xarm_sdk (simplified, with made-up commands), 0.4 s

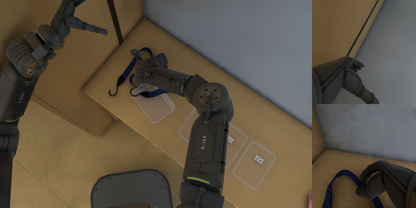R 634 -207 28, 34 25 -91, 38 -92 -11, 25, tips 13 21 104, 20 58 105, 5 59 105, -8 34 55, -18 33 49. L 569 -82 504, -1 -99 -13, -90 6 -43, 81, tips 13 10 103, 18 -89 104, 3 -89 105, -11 -90 102, -24 -88 86. Camera 197 -155 1033, 25 -4 -97, -14 -99 0
right.set_servo_cartesian([634.4, -206.5, 27.8, -173.2, -23.8, 20.0])
right.set_gripper_position(266)
right.move_thumb(12.8, 20.9, 104.2)
right.move_index(19.8, 58.5, 105.1)
right.move_middle(5.1, 59.0, 104.9)
right.move_ring(-8.4, 33.9, 55.2)
right.move_little(-17.8, 33.2, 49.5)
left.set_servo_cartesian([569.0, -81.7, 504.4, -106.1, -63.1, -166.1])
left.set_gripper_position(850)
left.move_thumb(12.6, 10.3, 103.3)
left.move_index(17.8, -89.0, 104.3)
left.move_middle(3.3, -89.5, 105.3)
left.move_ring(-10.6, -90.1, 102.1)
left.move_little(-23.6, -87.9, 85.7)

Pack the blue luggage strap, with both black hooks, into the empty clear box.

right.set_servo_cartesian([634.3, -206.4, 19.8, -173.3, -23.8, 19.9])
right.set_gripper_position(261)
right.move_thumb(12.6, 22.3, 104.3)
right.move_index(20.0, 57.4, 105.4)
right.move_middle(5.1, 56.9, 105.5)
right.move_ring(-8.4, 33.8, 56.1)
right.move_little(-17.9, 33.2, 50.5)
left.set_servo_cartesian([569.0, -81.6, 504.5, -106.0, -63.1, -166.1])
